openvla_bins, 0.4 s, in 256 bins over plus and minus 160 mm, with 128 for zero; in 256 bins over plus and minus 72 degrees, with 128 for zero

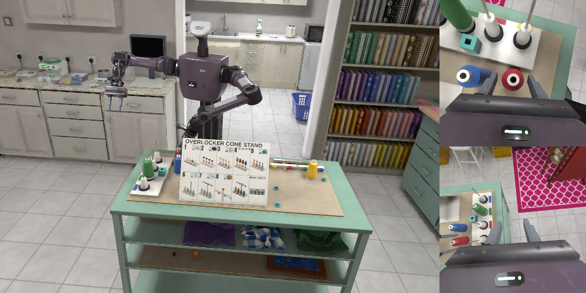R -572 -204 1746, -8 99 -13, -100 -7 5, 46. L -239 32 1885, -53 77 35, -10 -46 88, 65. Base. Camera 1808, 4 -89 -46

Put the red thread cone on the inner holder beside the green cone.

128 128 128 128 128 128 107 128 128 128 128 128 128 94 128 128 128
